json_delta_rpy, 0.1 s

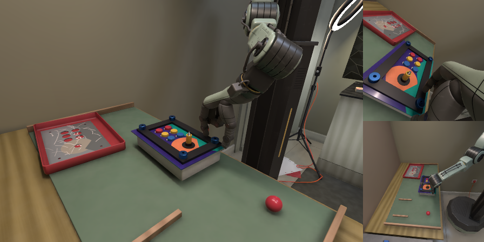R 410 401 894, 0 0 -100, 31 -95 0, 38, tips 19 17 149, 20 95 150, 8 53 89, -14 48 79. Base. Camera 647 860 1166, -26 -87 -41, -96 27 3

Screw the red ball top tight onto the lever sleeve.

{"arm": {"position": {"x": -0.1, "y": 0.4, "z": 1.7}}}
